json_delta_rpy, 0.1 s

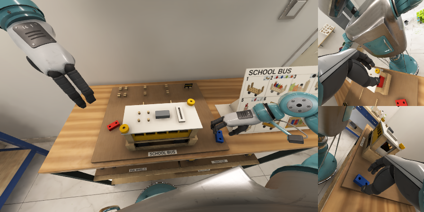R 270 -340 72, 1 3 -100, 49 87 3, 50, tips 15 14 125, 24 79 125, 6 80 125. L 376 110 309, 0 0 -100, 77 63 0, 37, tips 15 -21 125, 24 -73 126, 6 -73 125. Base. Head -16 50. Camera 151 -22 485, 62 -18 -77, -28 -96 0

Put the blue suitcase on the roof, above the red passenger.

{"left": {"position": {"x": 1.9, "y": 3.4, "z": -2.2}, "rotation": {"roll": 0.0, "pitch": 0.0, "yaw": 4.9}}}
